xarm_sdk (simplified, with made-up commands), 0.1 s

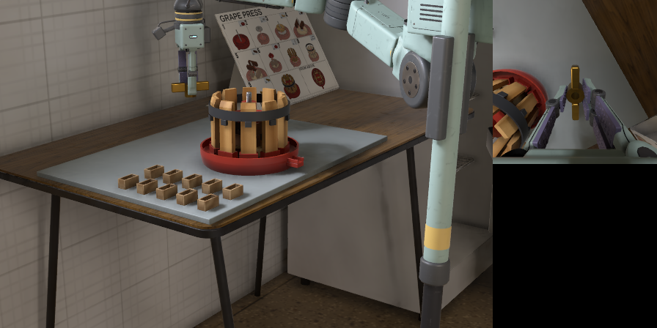R 826 124 149, 1 1 -100, 90 -43 0, 26. Camera -679 1269 554, 72 -63 -30, -66 -75 -1
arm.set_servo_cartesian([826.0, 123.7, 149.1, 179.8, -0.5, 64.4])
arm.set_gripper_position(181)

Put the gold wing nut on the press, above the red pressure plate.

arm.set_servo_cartesian([774.9, 124.8, 176.1, 180.0, 0.0, 84.9])
arm.set_gripper_position(114)
